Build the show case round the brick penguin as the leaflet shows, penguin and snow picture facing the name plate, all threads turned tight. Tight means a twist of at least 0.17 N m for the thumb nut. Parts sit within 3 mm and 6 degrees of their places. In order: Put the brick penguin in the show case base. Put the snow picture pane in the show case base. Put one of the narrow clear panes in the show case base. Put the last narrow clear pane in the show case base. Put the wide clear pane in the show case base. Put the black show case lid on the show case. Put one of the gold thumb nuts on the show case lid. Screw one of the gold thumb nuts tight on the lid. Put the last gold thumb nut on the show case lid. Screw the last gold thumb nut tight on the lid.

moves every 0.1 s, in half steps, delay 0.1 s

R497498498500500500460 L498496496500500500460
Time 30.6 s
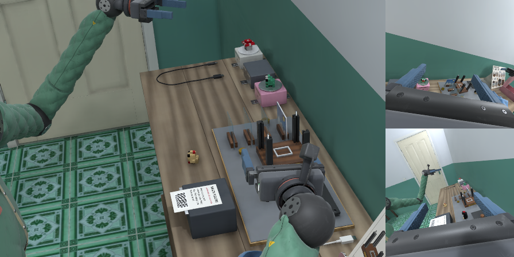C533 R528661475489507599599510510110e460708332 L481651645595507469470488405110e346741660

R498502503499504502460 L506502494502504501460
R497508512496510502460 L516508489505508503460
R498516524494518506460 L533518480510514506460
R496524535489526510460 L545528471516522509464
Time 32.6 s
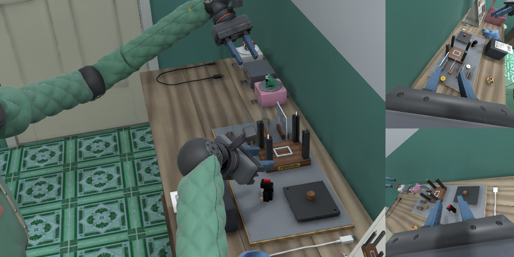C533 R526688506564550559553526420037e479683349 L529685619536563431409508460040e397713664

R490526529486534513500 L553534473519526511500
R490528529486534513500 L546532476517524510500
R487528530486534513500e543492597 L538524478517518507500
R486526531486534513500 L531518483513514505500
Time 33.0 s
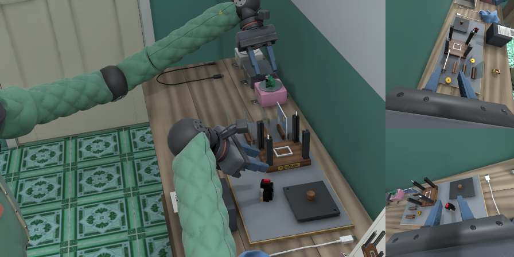C533 R525695513571561536528521407037e489682367 L541693614517574435402504479040e417710655

R487526530486534513500 L520510489510510503500
R486530531486536513500 L512506491505506503500
R486530531486534513500e526484599 L503500495502502501500
R485532533487534514500e522456594
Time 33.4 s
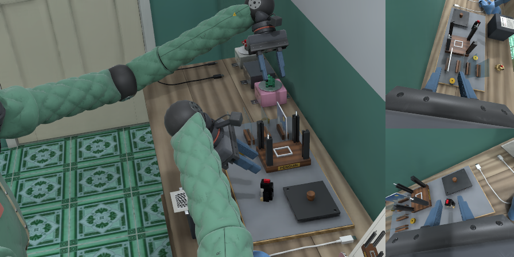C533 R523701520570570510501513401037e497681389 L545696612511578438401502486040e425708651

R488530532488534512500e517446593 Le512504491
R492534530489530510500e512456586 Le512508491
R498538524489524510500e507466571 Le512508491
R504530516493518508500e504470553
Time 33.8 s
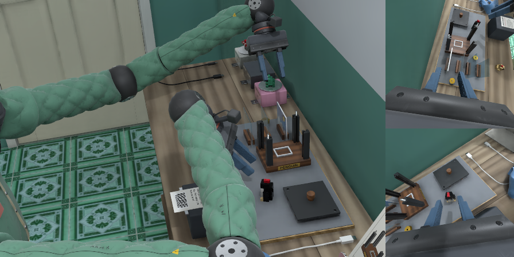C533 R521710528564576488477504403037e501670407 L545696612511578438401503486040e425708651

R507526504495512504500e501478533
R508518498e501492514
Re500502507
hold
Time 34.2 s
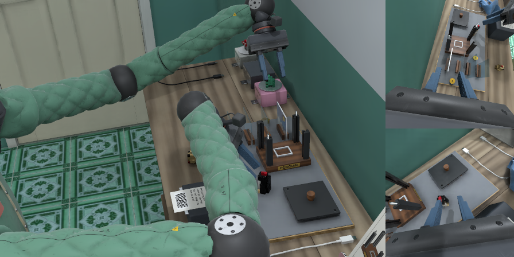C533 R523715529561577481470500405037e502664414 L545696612511578438401503486040e425708651

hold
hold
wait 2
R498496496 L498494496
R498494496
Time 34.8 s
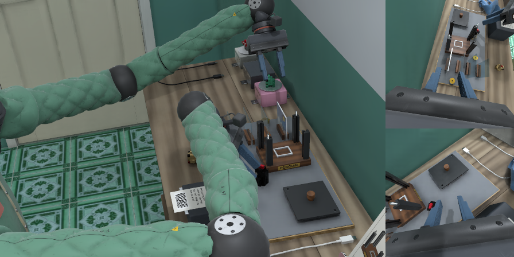C533 R523715529560577481471500404037e502664414 L545696612511578438401503486040e425708651

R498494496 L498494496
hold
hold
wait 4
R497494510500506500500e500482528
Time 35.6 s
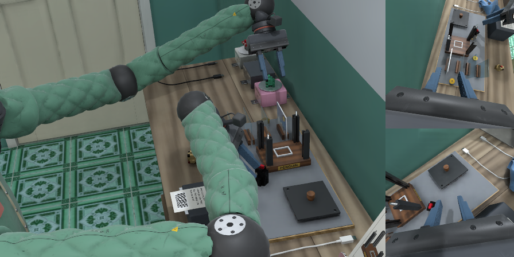C533 R523715529560577481471500404037e502664414 L545696612511578438401503486040e425708651

R494492522500514500500e498456550
R490486541500524500500e495438580
R488484553502530501500e490436596
R487484557502534501500e483432608
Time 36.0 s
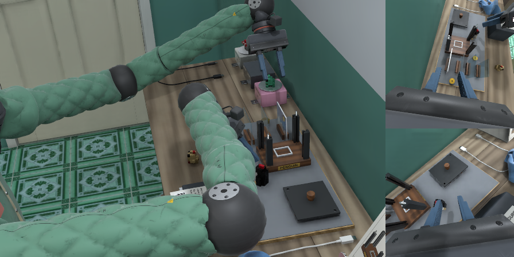C533 R522713536557577473458500409037e501654423 L545696612511578438401503486040e425708651

R491488551502534501500e478438601
R497494540500528500500e479456587
R500502528500522500500e482470571
R506510510502514501500e488484544
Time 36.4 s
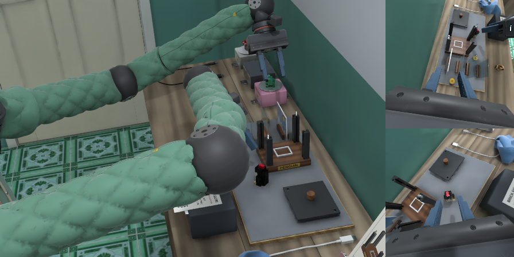C533 R521712545550578462440500420037e497639443 L545696612511578438401503486040e426708651

R508512498e493492524
R505508496
R499500497500500500500
hold
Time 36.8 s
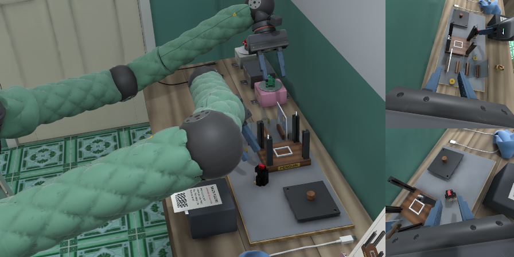C533 R522715547548578459435500424037e495635447 L545696611511578438401503486040e426708651

hold
hold
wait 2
R505508491
R513520486
